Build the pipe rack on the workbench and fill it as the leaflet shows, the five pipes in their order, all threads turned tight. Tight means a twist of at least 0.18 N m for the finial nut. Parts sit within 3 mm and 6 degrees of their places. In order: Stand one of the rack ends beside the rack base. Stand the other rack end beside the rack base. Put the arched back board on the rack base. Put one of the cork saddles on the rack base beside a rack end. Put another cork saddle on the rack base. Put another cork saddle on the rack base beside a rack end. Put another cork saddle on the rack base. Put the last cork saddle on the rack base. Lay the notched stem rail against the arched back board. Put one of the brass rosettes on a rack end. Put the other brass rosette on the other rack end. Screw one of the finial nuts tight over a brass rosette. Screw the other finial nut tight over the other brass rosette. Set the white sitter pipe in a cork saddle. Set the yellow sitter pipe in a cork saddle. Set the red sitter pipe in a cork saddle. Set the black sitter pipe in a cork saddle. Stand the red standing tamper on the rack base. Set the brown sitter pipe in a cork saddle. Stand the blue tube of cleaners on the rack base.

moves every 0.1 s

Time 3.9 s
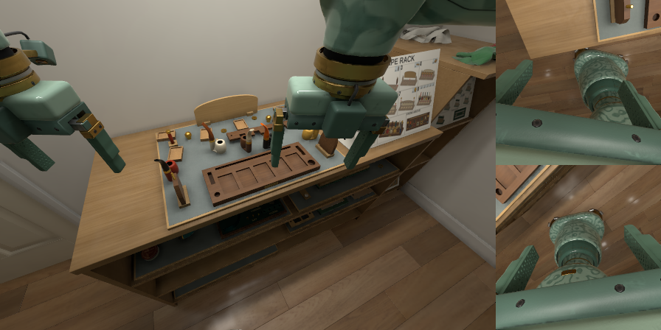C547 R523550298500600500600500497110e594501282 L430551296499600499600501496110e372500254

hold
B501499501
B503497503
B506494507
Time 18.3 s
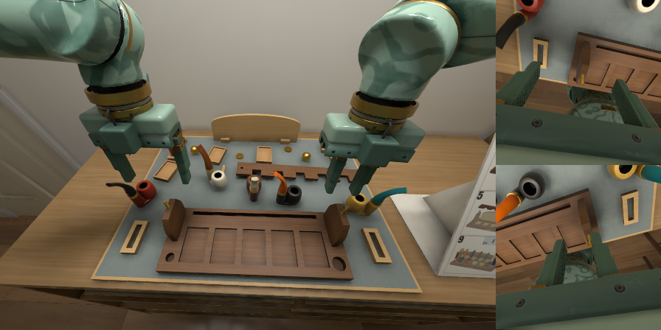C547 R537562294497598483599500485032e596484266 L456560300499599486600501495092e390500278

R485499531496517501500e493522526 L483497550503503500500
R486499530497517501500e492522524 L483500551504503500500
R486500529497517502500e490516519 L483503552504503500500
R487500527497517502500e487510515 L483507550504503500500
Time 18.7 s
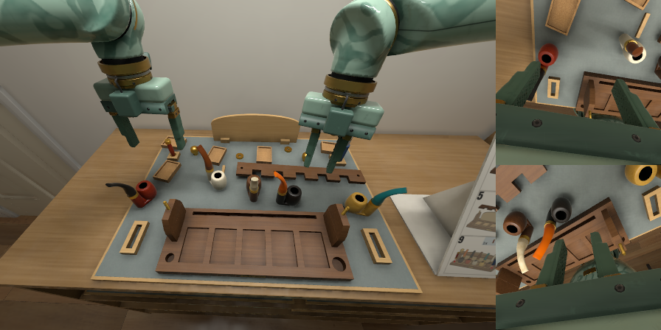C547 R531562306492597479593500463032e591493277 L450560320499599490600500491092e393505282

R487499525497517502500 L484513549504503500500
R487499526497517502500 L485519548504504500500
R487499526497517503500 L486526545504504500500
R487499525497517503500 L487531542504503500500
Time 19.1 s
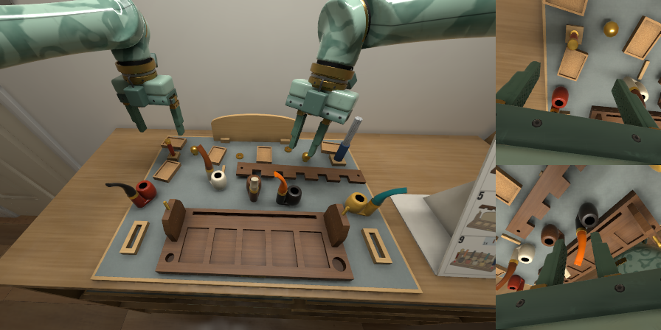C547 R524561320481595476578500438032e585497282 L442568343499600494599500485092e398513289

R488499526498517503500 L487533541504503500500
R488499526498516503500 L488533538504503500500
R487499526498517503500 L490531531
R487499525498517503500 L494525521503501500500
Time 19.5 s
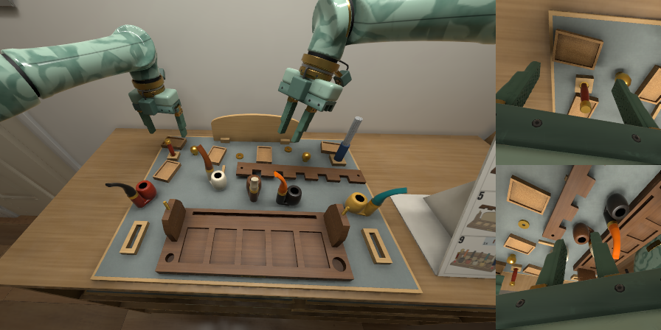C547 R519561332471593478560500420032e579501287 L437583359500600498598500481092e405525295

R487499526499517504500 L497515511
R487498527499517504500
R487498528499517504500
R486499528499517504500
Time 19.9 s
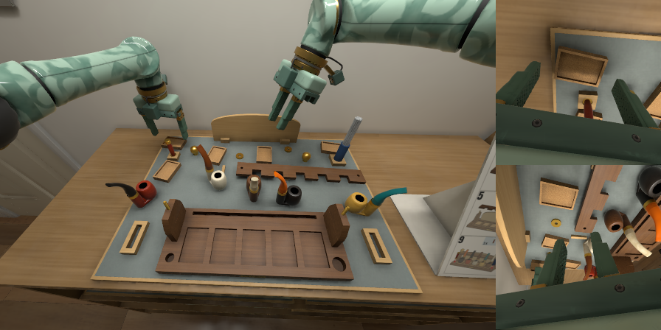C547 R513560344461591484537500407032e573506291 L436587363500600500598500480092e407527296

R486500530500517504500
R486500532500517504500
R485500533500517504500
R485503533500516504500
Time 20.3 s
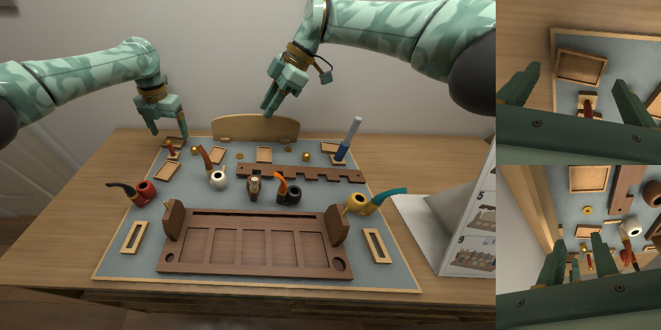C547 R507560356454588493515499401032e562513295 L436586363500600500598500481092e407527296

R488508528501514503500
R491512520501510502500
R496508511501505501500
hold
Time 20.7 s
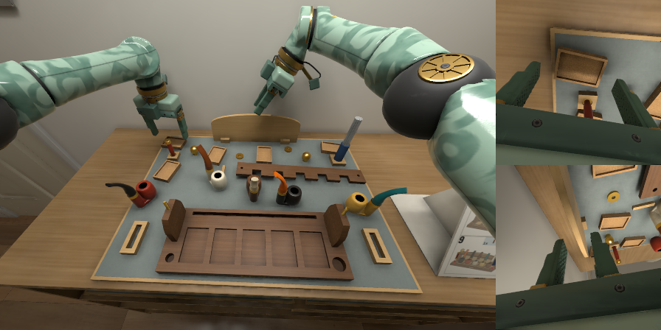C547 R503564367449586501497500400032e550522297 L436587363500600500598500481092e407527296

R500499500
hold
hold
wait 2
L500498499
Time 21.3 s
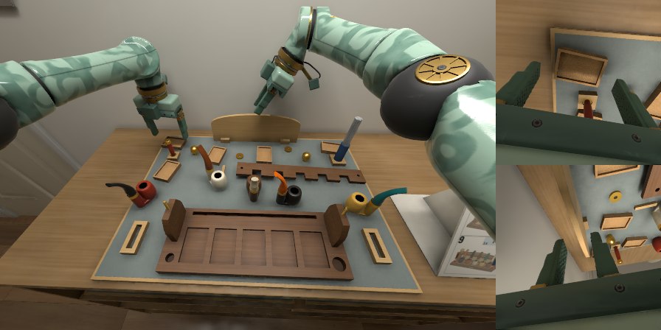C547 R503564367449586502497500400032e550522297 L436586363500600500598500481092e407527296

R500499499
hold
hold
R500507498 L501507500
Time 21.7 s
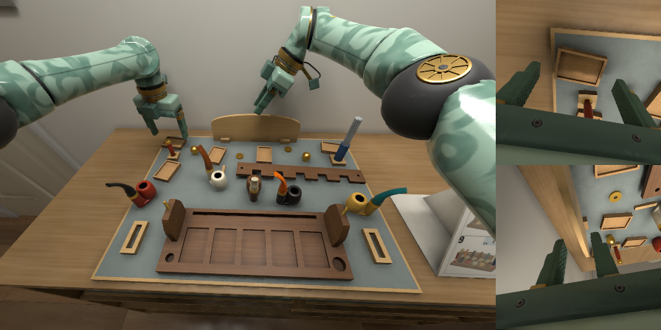C547 R503565367449586502497500400032e550522297 L436587363500600500598500481092e407527296

R499516497 L502515500
R500524498500500501500 L502517499
R500527499 L500514499
R500523499 L500508499
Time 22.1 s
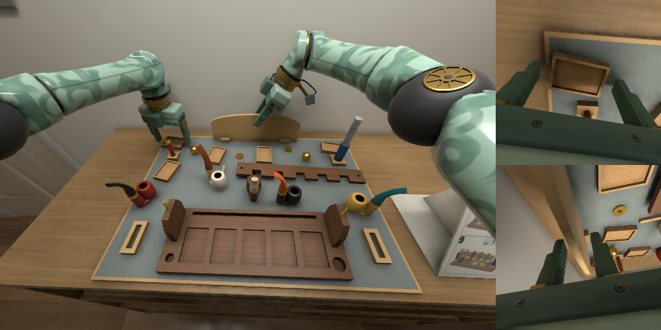C547 R502574367449586502497500400032e555525297 L437593362500600500598500480092e407531297

R500516499
R500508500
hold
hold
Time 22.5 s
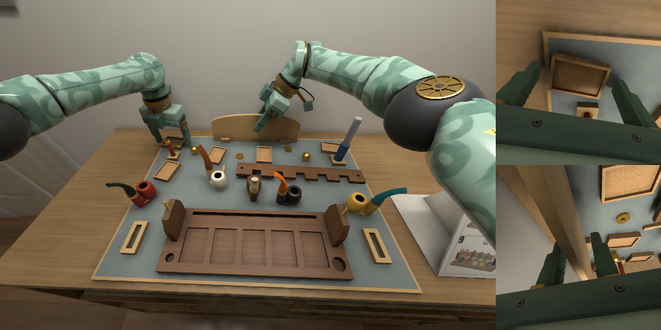C547 R502579367449586502497500400032e555528298 L437594362500600500598500480092e407531297

hold
R500499499500500500468
hold
hold
hold
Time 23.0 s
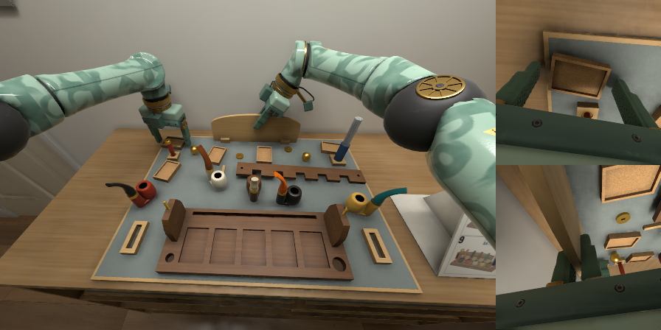C547 R502579367449586502496500400008e555527298 L437594362500600500598500480092e407531297

hold
hold
R500496499
R501491499
R500486497
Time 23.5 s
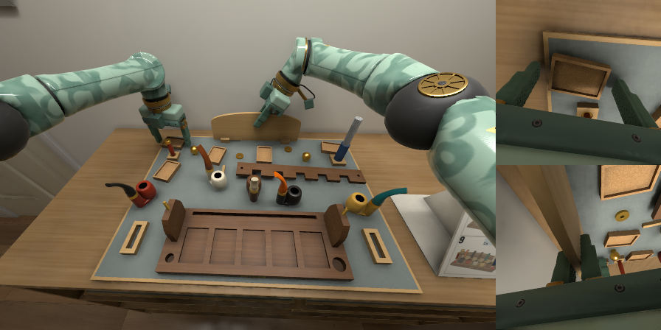C547 R503577367449586502496500400008e555527298 L437594362500600500598500480092e407531297

R500484495
R500476486e518474496
R499466472
R499460464
